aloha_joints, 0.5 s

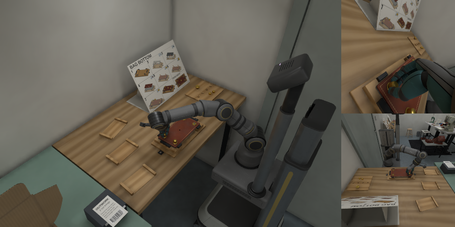R joints -32 39 30 58 -47 112 128, 425 272 56, 0 -1 -100, 25 -97 0, 9, tips 13 26 104, 20 48 105, 5 48 106. Torso joints 343. Base. Camera -179 1008 1006, 46 -60 -65, -79 -62 1
[-0.561, 0.689, 0.529, 1.005, -0.821, 1.956, 2.236, 0.12, 0.013, 0.026, 0.104, 0.020, 0.048, 0.105, 0.005, 0.048, 0.106, 0.343, 0.000, 0.000, 0.000]

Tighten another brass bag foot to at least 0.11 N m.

[-0.367, 0.431, 0.679, 1.421, -0.895, 1.545, 1.843, 0.21, 0.013, 0.022, 0.104, 0.020, 0.053, 0.105, 0.004, 0.053, 0.106, 0.343, 0.000, 0.000, 0.000]
